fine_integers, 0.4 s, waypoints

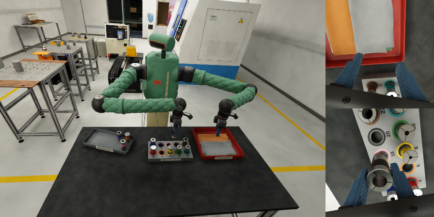R 656 83 1034, -1 -1 -100, 100 0 -1, 36. L 687 368 1057, 0 0 -100, 97 -26 0, 56. Base. Camera 1454 -87 1747, -83 8 -56, 4 100 7
65649,8330,103380,22187,22210,-158,3647,68682,36830,105664,24920,19066,46,5596,0,0,0

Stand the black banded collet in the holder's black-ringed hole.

65377,11533,99673,22161,22203,-63,2655,68691,36800,105671,24930,19068,65,5597,4,0,4
